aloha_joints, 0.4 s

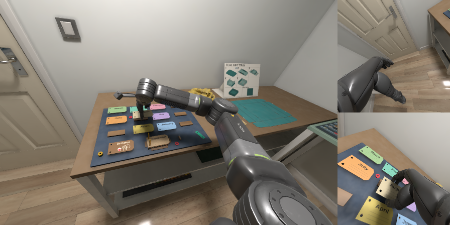R joints 91 48 -74 101 50 -87 70, 600 -258 74, 2 0 -100, 94 -35 2, 53, tips 15 12 125, 24 80 125, 6 80 125, -9 40 58, -21 40 53. L joints 134 85 -79 105 92 -98 20, 405 450 289, 0 0 -100, -100 0 0, 96, tips 15 12 123, 21 -106 124, 4 -106 125, -13 -107 122, -28 -104 102. Torso joints 176. Base. Head -38 30. Camera 153 -54 470, 59 -53 -61, -60 -79 11
[2.344, 1.489, -1.375, 1.836, 1.608, -1.717, 0.350, 1.00, 0.015, 0.012, 0.123, 0.021, -0.106, 0.124, 0.004, -0.106, 0.125, -0.013, -0.107, 0.122, -0.028, -0.104, 0.102, 1.592, 0.845, -1.298, 1.758, 0.874, -1.514, 1.217, 0.55, 0.015, 0.012, 0.125, 0.024, 0.080, 0.125, 0.006, 0.080, 0.125, -0.009, 0.040, 0.058, -0.021, 0.040, 0.053, 0.176, 0.000, 0.000, 0.000, -0.658, 0.527]

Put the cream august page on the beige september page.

[2.343, 1.488, -1.376, 1.834, 1.607, -1.716, 0.350, 1.00, 0.015, 0.012, 0.123, 0.021, -0.106, 0.124, 0.004, -0.106, 0.125, -0.013, -0.107, 0.122, -0.028, -0.104, 0.102, 1.579, 1.055, -1.246, 2.169, 0.947, -1.658, 1.370, 0.40, 0.016, 0.030, 0.123, 0.023, 0.070, 0.125, 0.006, 0.072, 0.123, -0.010, 0.041, 0.057, -0.021, 0.041, 0.051, 0.176, 0.000, 0.000, 0.000, -0.657, 0.528]
